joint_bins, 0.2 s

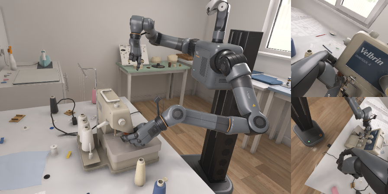R joints 83 52 -53 108 97 -101 -30, 521 -90 1073, 22 -52 -83, -16 82 -55, 0, tips 35 77 95, 30 110 121, 6 40 65, -13 38 60. L joints -14 43 0 117 16 -44 111, 571 398 864, 69 -51 -52, -48 -85 20, 6, tips 15 -30 123, 25 -60 125, 6 -45 64, -14 -43 57. Torso joints 594. Base. Camera 605 1051 1312, -14 -91 -38, -99 12 6

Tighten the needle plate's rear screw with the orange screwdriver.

128 128 128 128 128 128 128 0 128 128 128 128 128 128 128 128 128 128 128 128 127 133 127 126 137 135 122 0 128 128 128 128 128 128 128 128 128 128 128 128 128 128 128 128
